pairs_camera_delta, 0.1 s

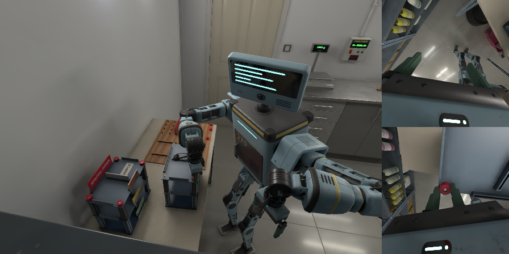R 18 249 987, 0 82 58, -23 -56 80, 26. L 280 347 746, 0 82 57, -37 -53 76, 110. Base. Camera 1032, 0 -82 -58

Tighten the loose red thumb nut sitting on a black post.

R: position x=-1 y=+2 z=+1 rotation rx=+0.0 ry=+2.2 rz=+1.6 grip=-26 | L: position x=-1 y=+0 z=+0 | base forward=+0 left=+0 turn_left=+0.0
